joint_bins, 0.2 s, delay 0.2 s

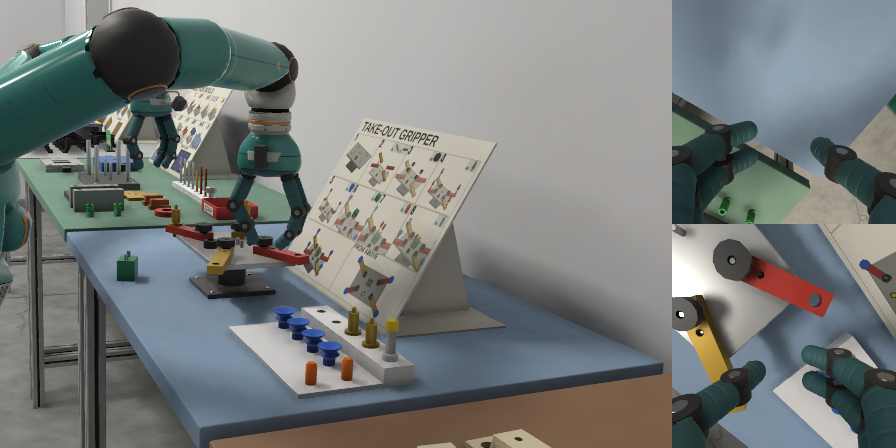R joints 141 73 -99 102 114 -85 85, 512 -199 966, 2 0 -100, 86 -51 1, 28, tips 0 -23 146, 12 22 147, -12 22 147. L joints 134 105 -81 121 -64 101 -94, 392 335 1004, 0 0 -100, -78 -63 0, 41, tips 0 30 145, 12 -29 146, -12 -29 146. Torso joints 366. Base. Camera 250 -1367 1217, 29 94 -19, 96 -29 5

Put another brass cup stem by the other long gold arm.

124 135 121 108 129 128 98 57 128 128 128 128 128 128 128 128 128 128 128 128 128 128 128 128 83 128 128 128 128 128 128 128 128 128 128 128 128 128
